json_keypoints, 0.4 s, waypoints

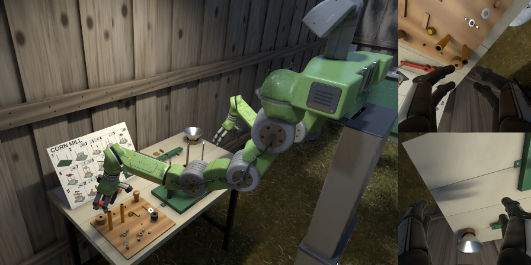R 590 -360 151, 16 0 -99, 23 97 4, 126, tips 18 -77 145, 18 77 145, -18 78 145, -18 -77 145. L 617 429 136, 22 13 -97, -51 86 0, 36, tips 19 26 147, 18 -26 147, -18 -26 147, -18 25 146. Base. Camera -191 862 932, 56 -69 -46, -75 -66 7
{"right": {"points": [571.1, -360.4, 269.8, 573.4, -431.5, 148.7, 607.1, -289.5, 154.0], "thumb": [18.1, -77.4, 145.0], "index": [18.4, 77.1, 144.6], "middle": [-18.4, 77.9, 145.0], "ring": [-18.4, -77.3, 144.6]}, "left": {"points": [590.0, 413.3, 252.5, 602.4, 452.9, 136.5, 630.7, 404.6, 136.5], "thumb": [18.7, 26.0, 146.8], "index": [18.4, -26.1, 146.9], "middle": [-18.4, -26.2, 146.7], "ring": [-18.4, 25.5, 146.3]}, "base": [0.0, 0.0, 0.000]}

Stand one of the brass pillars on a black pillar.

{"right": {"points": [581.2, -418.9, 252.3, 547.0, -484.6, 132.9, 641.4, -373.0, 133.9], "thumb": [18.0, -77.3, 145.0], "index": [18.4, 77.2, 144.5], "middle": [-18.4, 77.8, 145.0], "ring": [-18.4, -77.2, 145.2]}, "left": {"points": [590.6, 414.8, 252.4, 602.4, 453.6, 136.0, 630.8, 405.2, 136.3], "thumb": [18.7, 26.1, 146.7], "index": [18.4, -26.2, 146.8], "middle": [-18.4, -26.3, 146.7], "ring": [-18.4, 25.6, 146.3]}, "base": [0.8, -0.4, 0.000]}
